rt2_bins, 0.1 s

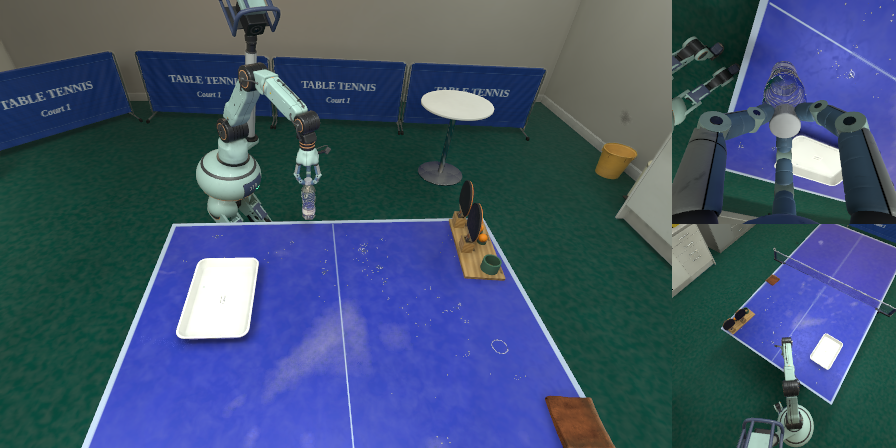R 498 -187 320, 0 0 -100, 44 -90 0, 25, tips 0 -19 146, 18 10 146, -18 10 146. Base. Camera 1151 -1293 1178, -32 69 -65, 89 45 3

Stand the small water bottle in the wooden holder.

0 128 128 128 128 128 128 238 128 128 128 128 128 128 128 128 128 129 129 128
